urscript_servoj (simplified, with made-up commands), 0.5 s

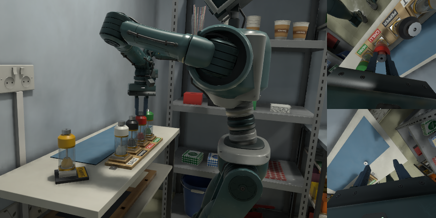R joints 98 64 -95 93 -86 92 -121, 474 -367 207, 0 0 -100, -49 -87 0, 65. L joints 104 6 -109 99 -78 71 31, 379 -42 154, 0 0 -100, 85 53 0, 23. Torso joints 460. Base. Camera -21 978 369, 28 -94 -18, -96 -29 5
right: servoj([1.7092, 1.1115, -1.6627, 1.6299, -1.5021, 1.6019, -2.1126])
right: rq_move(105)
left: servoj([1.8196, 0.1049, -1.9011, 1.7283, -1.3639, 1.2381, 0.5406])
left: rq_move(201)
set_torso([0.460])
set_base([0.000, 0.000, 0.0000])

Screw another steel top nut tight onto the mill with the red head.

left: servoj([1.7668, 0.1196, -1.8481, 1.7268, -1.4170, 1.2981, -0.5497])
left: rq_move(254)
